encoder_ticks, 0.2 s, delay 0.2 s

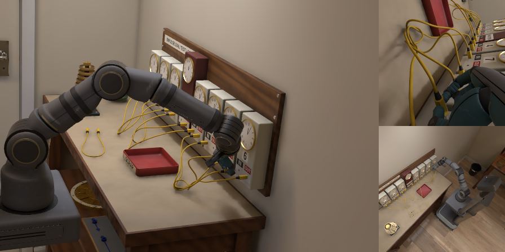R joints 14 41 -8 74 56 66 -144, 602 -56 103, 47 0 -88, 0 100 0, 0, tips 15 32 90, 15 52 91, 5 38 52. Torso joints 533. Base. Camera -147 -1386 760, 39 86 -33, 92 -39 9
2204,2520,1952,2895,2686,2797,406,0,15,32,90,15,52,91,5,38,52,533,0,0,2048

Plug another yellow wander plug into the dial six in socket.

2206,2555,1955,2836,2681,2814,417,0,15,41,84,17,42,85,5,37,52,533,0,0,2048
